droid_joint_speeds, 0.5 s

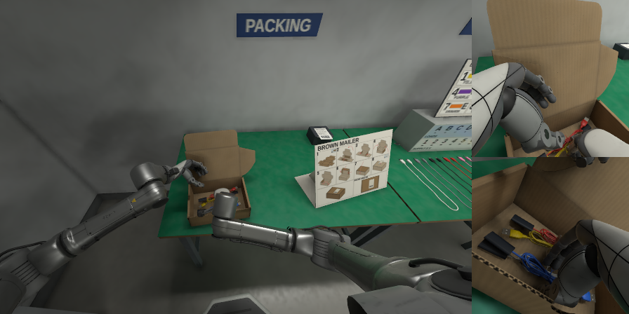R joints 25 17 -64 101 -5 -82 71, 526 4 818, -1 0 -100, 100 3 -1, 32, tips 14 24 134, 24 70 135, 6 74 135, -12 75 131. L joints 29 43 -49 115 36 -45 72, 592 64 962, -9 -64 -76, -99 14 -1, 48, tips 13 -19 134, 25 -83 135, 7 -83 135, -12 -83 131. Torso joints 831. Base. Head -8 45. Camera 130 -10 1533, 70 -10 -71, -14 -99 0

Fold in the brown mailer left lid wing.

[0.00, 0.00, 0.00, 0.00, 0.00, 0.00, 0.00, 0.70, 0.000, 0.000, 0.000, 0.000, 0.000, 0.000, 0.000, 0.000, 0.000, 0.000, 0.000, 0.000, -0.14, 0.24, 0.00, 0.12, 0.16, 0.20, -0.17, 0.53, 0.000, 0.000, 0.000, 0.000, 0.000, 0.000, -0.002, 0.001, 0.000, 0.000, 0.000, 0.000, 0.000, 0.000, 0.000, 0.000, 0.00, 0.00]
